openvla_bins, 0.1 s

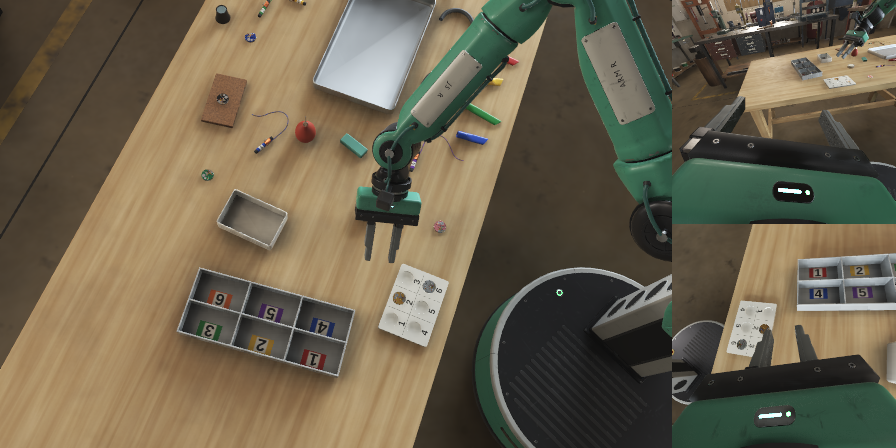R 81 55 1160, -11 90 42, -99 -10 -3, 33. L 464 503 879, -91 -31 29, 42 -68 60, 110. Base. Camera 1945, 5 -34 -94

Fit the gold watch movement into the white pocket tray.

137 141 133 128 126 120 76 128 128 128 128 128 128 255 128 128 128
